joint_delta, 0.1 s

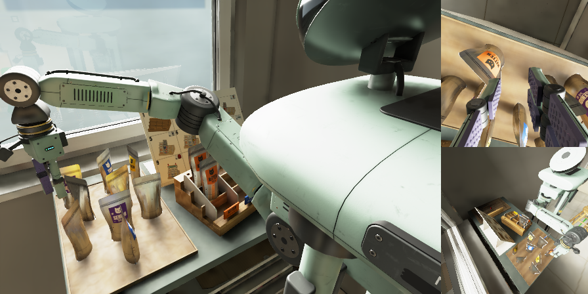R joints -4 115 -84 73 113 -102 152, 635 397 193, 0 1 -100, 95 32 0, 31. Torso joints 601. Base. Camera -16 352 585, 74 -48 -48, -54 -84 0

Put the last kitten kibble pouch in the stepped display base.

R514495522541501498372500 T499 B500500500
